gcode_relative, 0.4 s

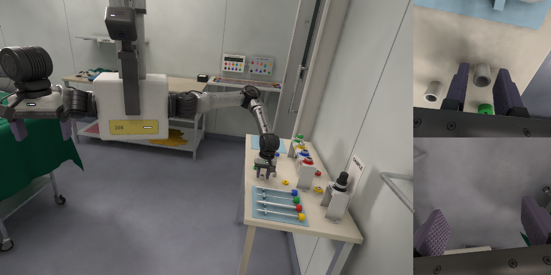R 485 -182 1184, 0 0 -100, 0 -100 0, 94. L 223 594 830, 0 0 -100, -34 -94 0, 34. Base. Camera 1099 101 1464, -88 20 -43, 19 98 7

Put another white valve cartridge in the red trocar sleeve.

T2 G91 G1 X0.0 Y0.0 Z0.0 A0.0 B0.0 C0.0 S0.0
